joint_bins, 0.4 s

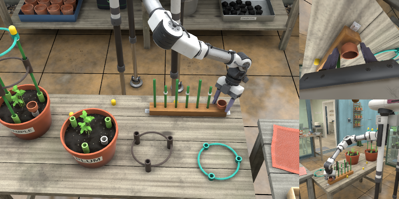R joints -26 78 -119 83 68 -83 152, 522 429 56, 36 -24 -90, 56 83 0, 60. Torso joints 667. Base. Camera 1510 331 1218, -63 -15 -76, -20 98 -3

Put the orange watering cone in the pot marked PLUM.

128 128 128 128 128 128 128 80 128 128 128 128
